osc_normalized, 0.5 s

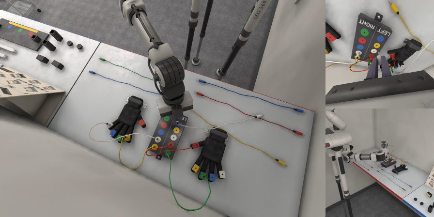R 765 73 985, 28 28 -92, -71 70 -1, 11. Base. Camera 873 119 1534, -21 -21 -95, -50 86 -7

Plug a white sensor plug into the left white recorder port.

[0.241, 0.047, -0.181, 0.282, -0.347, -0.298, 1.00, 0.000, 0.000, 0.000]
